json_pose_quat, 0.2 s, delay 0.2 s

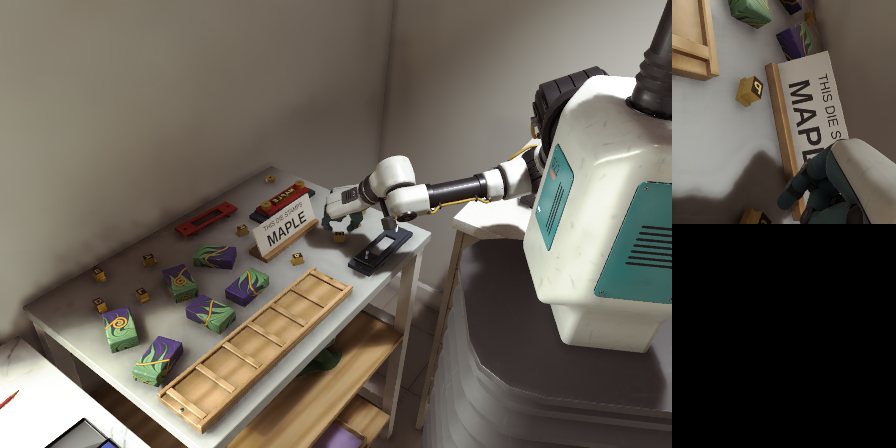R 361 -465 901, 7 -41 -91, 99 17 0, 19, tips 15 23 124, 15 71 125, 6 43 74, -10 40 66, -21 39 59. Base. Camera 288 584 1654, 6 -81 -58, -99 -11 4
{"arm": {"position": [0.361, -0.465, 0.901], "rotation": [0.165, 0.630, 0.746, -0.136], "gripper": 0.019, "thumb": [0.015, 0.023, 0.124], "index": [0.015, 0.071, 0.125], "middle": [0.006, 0.043, 0.074], "ring": [-0.010, 0.040, 0.066], "little": [-0.021, 0.039, 0.059]}, "base": [0.000, 0.000, 0.000]}

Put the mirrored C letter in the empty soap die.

{"arm": {"position": [0.361, -0.464, 0.900], "rotation": [0.165, 0.631, 0.746, -0.136], "index": [0.015, 0.071, 0.126], "middle": [0.006, 0.044, 0.074], "ring": [-0.011, 0.040, 0.066]}}
